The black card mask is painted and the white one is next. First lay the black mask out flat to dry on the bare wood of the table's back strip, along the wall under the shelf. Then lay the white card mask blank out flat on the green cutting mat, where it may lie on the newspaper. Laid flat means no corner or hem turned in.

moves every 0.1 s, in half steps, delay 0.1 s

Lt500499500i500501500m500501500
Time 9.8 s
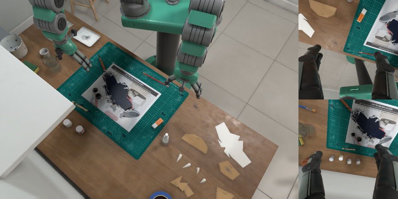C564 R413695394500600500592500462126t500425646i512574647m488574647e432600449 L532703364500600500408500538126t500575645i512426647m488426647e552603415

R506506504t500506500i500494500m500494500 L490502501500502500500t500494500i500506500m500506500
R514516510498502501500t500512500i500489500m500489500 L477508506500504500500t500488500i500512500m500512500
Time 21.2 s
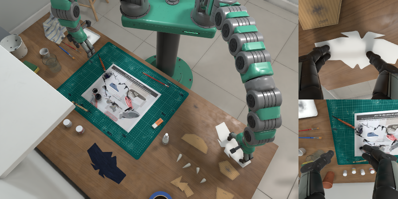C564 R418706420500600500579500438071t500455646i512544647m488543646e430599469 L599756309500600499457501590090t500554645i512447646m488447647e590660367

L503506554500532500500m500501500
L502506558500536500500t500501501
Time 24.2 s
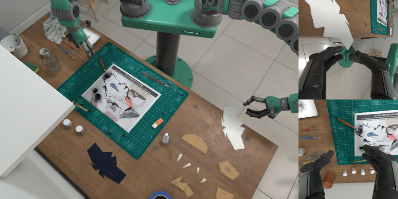C564 R418706420500600500579500438071t500455646i512544647m488543646e430599469 L618745358427566518451431553027t500523645i512479645m488479646e645660389

L509536522528458533500e575570534
L497538509528458533500e557576532
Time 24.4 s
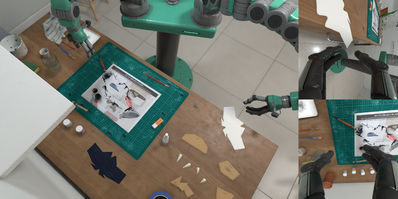C564 R418706420500600500579500438071t500455646i512544647m488543646e430599469 L620749361417555512453421538031t500525645i512477646m488477646e654666393

L488540502528458533500
L483542499527458531500
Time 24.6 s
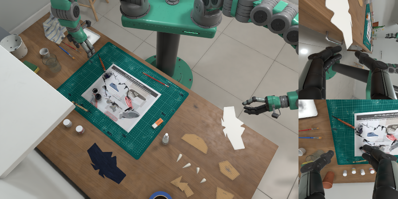C564 R418706420500600500579500438071t500455646i512544647m488543646e430599469 L619752361410544504458412522032t500525646i512476646m488476647e661674396

L485538499525462530500
L491528499518470522500
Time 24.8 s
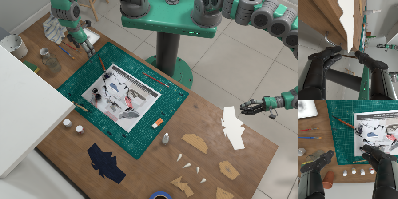C564 R418706420500600500579500438071t500455646i512544647m488543646e430599469 L617756361406534494466406507032t500525646i512476646m488476647e664682399

L494520500513480513500
L496510499506490506500
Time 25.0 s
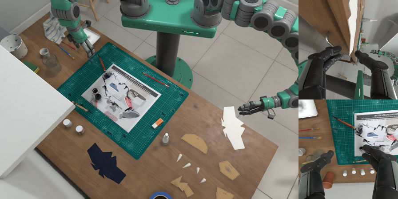C564 R418706420500600500579500438071t500455646i512544647m488543646e430599469 L617759361405527487472404498032t500525646i512476646m488476647e666688402

hold
L500500500
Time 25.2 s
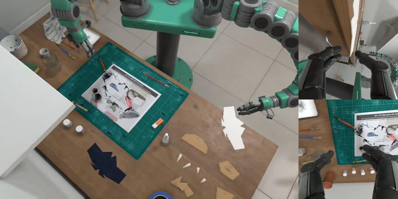C564 R418706420500600500579500438071t500455646i512544647m488543646e430599469 L616760361405526485474403496032t500525646i512476646m488476647e666690403

hold
L498500501t500497500i500502500m500503500
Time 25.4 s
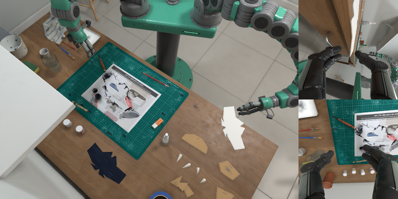C564 R418706420500600500579500438071t500455646i512544647m488543646e430599469 L616760361405526485474403496032t500525646i512476646m488476647e666690403

L489500497t500495500i500504500m500505500
L477500495t500495500i500504500
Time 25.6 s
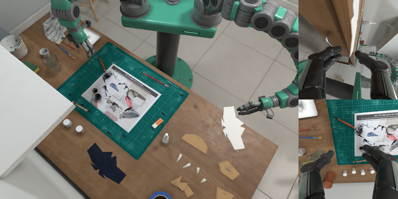C564 R418706420500600500579500438071t500455646i512544647m488543646e430599469 L616760361405526485474403496030t500524646i512477646m488477647e666690403

L464500493t500495500i500504500m500505500
L456500494t500495500i500504500m500505500
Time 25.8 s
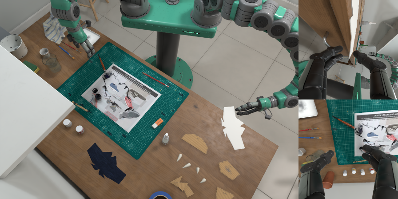C564 R418706420500600500579500438071t500455646i512544647m488543646e430599469 L613760360405526485474403496023t500520646i512479646m488480647e665689403

L460500494t500495500i500504500m500505500
L472500497t500495500i500504500m500505500
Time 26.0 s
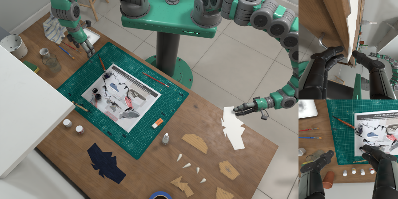C564 R418706420500600500579500438071t500455646i512544647m488543646e430599469 L608760359405526485474403496018t500517646i512482646m488483647e663688402

L485500499t500495500i500504500m500505500
Lt500495500i500504500m500505500
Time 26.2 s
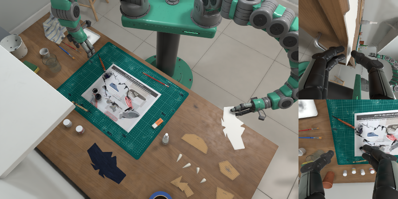C564 R418706420500600500579500438071t500455646i512544647m488543646e430599469 L605760359405526485474403496012t500514646i512484646m488486647e661688401

Lt500495500i500504500m500505500
Lt500495500i500504500m500505500
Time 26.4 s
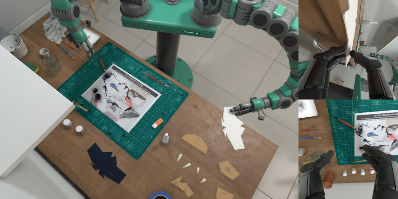C564 R418706420500600500579500438071t500455646i512544647m488543646e430599469 L605760359405526485474403496007t500511646i512486646m488489647e661688401

Lt500495500i500504500m500505500
Lt500494500i500504500m500505500
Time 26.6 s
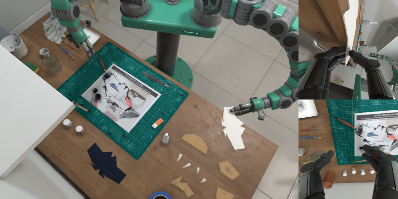C564 R418706420500600500579500438071t500455646i512544647m488543646e430599469 L605760359405526485474403496003t500510646i512488646m488491647e661688401

Lt500493499i500504500m500506499
L499498498t500498499i500505500m500508499
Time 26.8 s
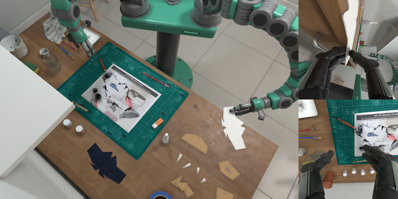C564 R418706420500600500579500438071t500455646i512544647m488543646e430599469 L605760359405526485474403496001t500509647i512490646m488491648e661688401

L499490498i500505500m500504498
L500478500i500506499
